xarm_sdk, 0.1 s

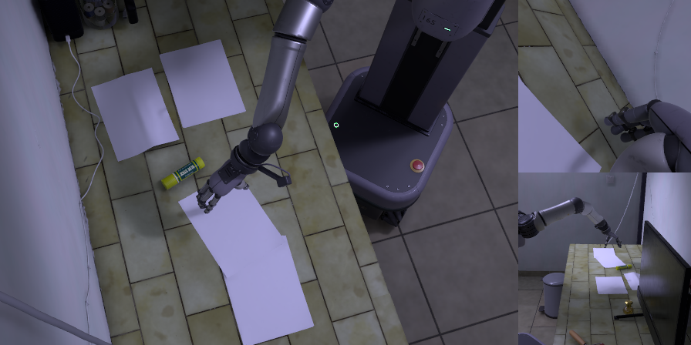R 672 -230 877, 0 1 -100, 87 -50 0, 81, tips 13 -11 103, 18 89 104, 4 89 105, -11 90 102. Camera 1119 12 2273, -35 -14 -93, -48 88 5
arm.set_servo_cartesian([671.7, -230.1, 877.3, -179.8, -0.4, 60.2])
arm.set_gripper_position(850)
arm.move_thumb(13.1, -10.7, 103.2)
arm.move_index(17.8, 89.3, 104.2)
arm.move_middle(3.5, 89.5, 105.5)
arm.move_ring(-10.8, 89.9, 102.2)

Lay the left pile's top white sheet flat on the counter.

arm.set_servo_cartesian([678.8, -209.7, 876.8, -180.2, -0.4, 60.6])
arm.move_thumb(13.0, -10.9, 103.5)
arm.move_index(17.7, 89.6, 104.3)
arm.move_middle(3.2, 90.2, 105.7)
arm.move_ring(-10.7, 89.9, 102.2)
